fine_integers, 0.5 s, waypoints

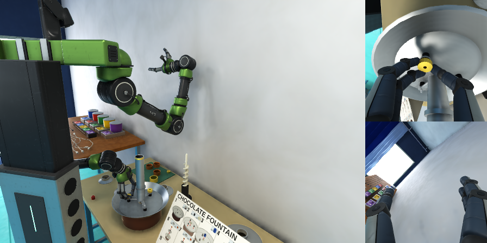R 566 -247 824, 62 73 30, 33 -58 75, 126, tips 0 -75 146, 12 74 147, -12 74 147. L 178 -204 130, -11 -25 -96, 93 -36 -2, 12, tips 0 16 143, 12 -20 146, -12 -7 144. Base. Camera -674 -650 810, 94 19 -28, 20 -98 2
56573,-24712,82432,11791,14257,25084,12610,0,-7485,14559,1151,7367,14673,-1152,7366,14673,17787,-20365,13007,24590,16819,-3521,1197,0,1552,14329,1152,-1971,14635,-1151,-739,14384,0,0,0

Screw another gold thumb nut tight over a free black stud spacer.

56563,-24429,82485,11785,14286,25061,12610,0,-7483,14560,1151,7360,14675,-1152,7360,14675,17998,-19845,13150,27486,12084,-3871,0,0,-1421,12634,1151,949,13304,-1152,685,13581,-12,-6,0
